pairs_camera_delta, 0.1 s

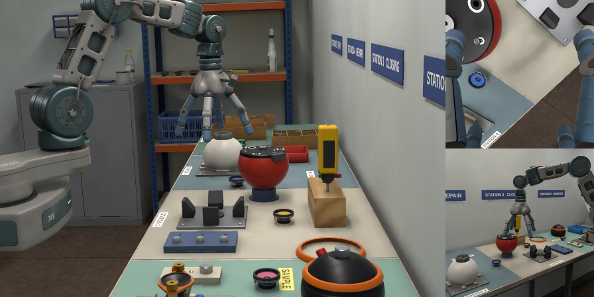R -24 -49 1618, 4 98 20, -98 1 17, 160, tips 0 -94 158, 94 0 157, 0 94 157, -94 0 157. Base. Camera 467, -4 -98 -20

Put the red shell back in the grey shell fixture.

position x=+1 y=+1 z=+0 rotation rx=+0.0 ry=+0.0 rz=+0.1 thumb thumb_x=+0 thumb_y=+0 thumb_z=+0 index index_x=+0 index_y=+0 index_z=+0 middle middle_x=+0 middle_y=+0 middle_z=+0 ring ring_x=+0 ring_y=+0 ring_z=+0 | base forward=+26 left=+0 turn_left=+0.0
